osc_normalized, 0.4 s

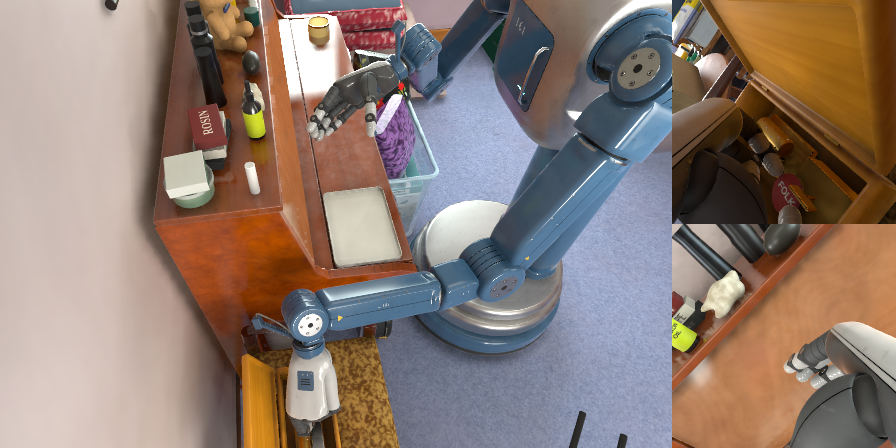R 583 12 974, 44 82 -36, 78 -55 -31, 136, tips 21 -16 175, 30 148 177, 6 149 178, -18 150 173, -40 147 146. L 725 517 608, -20 -8 -98, -25 -96 13, 22, tips 23 -36 155, 24 -95 156, 9 -64 90, -14 -61 80, -32 -59 73. Camera 717 801 1652, -9 -60 -80, -99 16 0

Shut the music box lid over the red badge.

[0.000, 0.000, 0.000, 0.000, 0.000, 0.000, -1.00, 0.000, 0.000, 0.000, 0.000, 0.000, 0.000, 0.000, 0.000, 0.000, 0.000, 0.000, 0.000, 0.000, 0.000, 0.000, 0.002, 0.013, 0.116, 0.000, 0.000, 0.000, 0.56, -0.004, 0.029, -0.003, -0.006, -0.030, -0.003, -0.006, 0.007, 0.084, 0.002, 0.017, 0.041, 0.003, 0.013, 0.043]
